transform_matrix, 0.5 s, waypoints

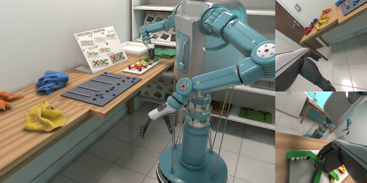R 176 -596 48, -3 2 -100, -15 99 3, 14, tips 16 32 124, 24 60 126, 6 61 125. L 348 400 27, 0 0 -100, -100 0 0, 96, tips 15 12 123, 21 -106 124, 4 -106 125. Base. Camera 540 1181 569, -13 -90 -41, -99 14 0
right matrix: -0.988 -0.151 -0.034 0.176 -0.151 0.988 0.021 -0.596 0.030 0.026 -0.999 0.048; gripper: 0.014; thumb: 0.016 0.032 0.124; index: 0.024 0.060 0.126; middle: 0.006 0.061 0.125
left matrix: 0.000 -1.000 0.000 0.348 -1.000 0.000 0.000 0.400 0.000 0.000 -1.000 0.027; gripper: 0.096; thumb: 0.015 0.012 0.123; index: 0.021 -0.106 0.124; middle: 0.004 -0.106 0.125
base: 0.000 0.000 0.000

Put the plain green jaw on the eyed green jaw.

right matrix: -0.988 -0.151 -0.016 0.176 -0.152 0.988 0.026 -0.596 0.012 0.028 -1.000 0.034; gripper: 0.000; thumb: 0.016 0.040 0.122; index: 0.023 0.055 0.124; middle: 0.006 0.058 0.124
left matrix: -0.001 -1.000 0.000 0.348 -1.000 0.001 0.000 0.400 0.000 0.000 -1.000 0.028
